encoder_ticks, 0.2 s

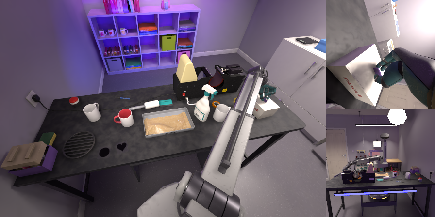R joints 52 91 291 -43 -74 29, 448 -727 109, -50 -4 -87, 9 -100 0, 20, tips 15 30 122, 24 65 123, 6 65 123, -9 32 78, -18 32 70. Torso joints 629. Base. Camera 28 144 757, 63 -21 -75, -32 -95 0
2639,3082,291,1553,1209,2374,20,15,30,122,24,65,123,6,65,123,-9,32,78,-18,32,70,629,0,0,2048

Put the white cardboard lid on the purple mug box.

2641,3078,290,1553,1213,2375,20,15,30,122,24,65,122,7,65,123,-8,31,78,-18,33,71,629,0,0,2048
